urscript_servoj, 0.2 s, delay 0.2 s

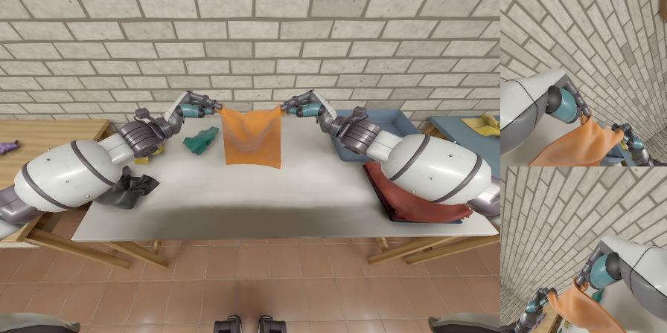R joints 58 62 -55 116 22 0 123, 677 -105 1144, 10 99 -12, 98 -8 16, 0, tips 11 65 146, 29 42 145, 9 58 78. L joints 51 60 -47 118 30 -5 112, 677 102 1146, 15 -98 -12, -98 -13 -15, 0, tips 9 -63 147, 28 -49 148, 9 -58 78. Torso joints 517. Base. Head 0 52. Camera 164 0 1483, 62 0 -79, 0 -100 0
servoj([1.0130, 1.0806, -0.9663, 2.0277, 0.3869, 0.0063, 2.1437]) # right
rq_move(255) # right
set_thumb([0.011, 0.065, 0.146]) # right
set_index([0.029, 0.042, 0.145]) # right
set_middle([0.009, 0.058, 0.078]) # right
servoj([0.8978, 1.0407, -0.8284, 2.0612, 0.5258, -0.0828, 1.9630]) # left
rq_move(255) # left
set_thumb([0.009, -0.063, 0.147]) # left
set_index([0.028, -0.049, 0.148]) # left
set_middle([0.009, -0.058, 0.078]) # left
set_torso([0.517])
set_base([0.000, 0.000, 0.0000])
set_head([-0.0009, 0.9071])

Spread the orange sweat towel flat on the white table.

servoj([0.7468, 0.9051, -0.6486, 1.9513, 0.2957, 0.2364, 1.8072]) # right
set_thumb([0.024, 0.082, 0.140]) # right
set_index([0.030, 0.037, 0.142]) # right
set_middle([0.009, 0.056, 0.079]) # right
servoj([0.7262, 0.8922, -0.6273, 1.9695, 0.3251, 0.2015, 1.7616]) # left
set_thumb([0.024, -0.081, 0.140]) # left
set_index([0.030, -0.037, 0.141]) # left
set_middle([0.009, -0.056, 0.078]) # left
set_head([0.0004, 0.9069])
